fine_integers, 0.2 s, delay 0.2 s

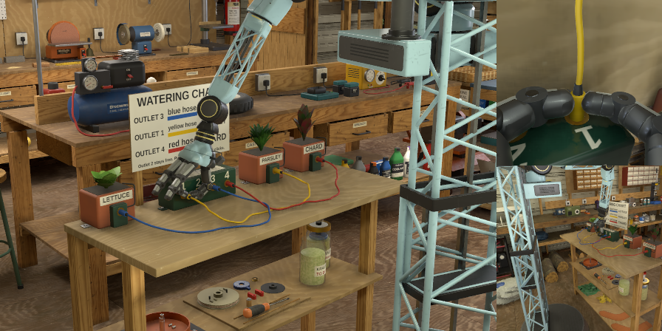R 546 522 43, -12 36 -92, -30 88 38, 6, tips 0 -17 157, 30 96 176, 0 12 159, -30 98 175. Base. Camera -1471 1229 735, 88 -40 -27, -41 -91 0
54592,52203,4276,4903,-29850,-5917,563,0,-1682,15717,3034,9624,17598,0,1211,15924,-3034,9777,17543,0,0,0

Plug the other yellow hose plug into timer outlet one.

54485,52151,4244,4900,-29817,-5896,606,0,-1804,15729,3034,9589,17614,0,1189,15911,-3034,9777,17546,-19,0,5
